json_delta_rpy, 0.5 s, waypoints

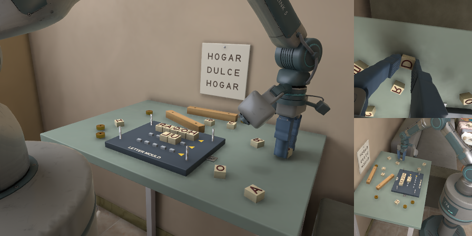R 177 -626 17, 0 0 -100, -54 84 0, 28. Base. Camera -348 -220 311, 92 -22 -32, -22 -97 2

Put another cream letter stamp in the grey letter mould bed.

{"arm": {"position": {"x": 17.6, "y": 41.5, "z": 63.4}, "rotation": {"roll": 0.1, "pitch": -0.1, "yaw": -44.6}, "grip": 0.18}, "base": {"forward": 0.0, "left": -0.1, "turn_left": 0.0}}
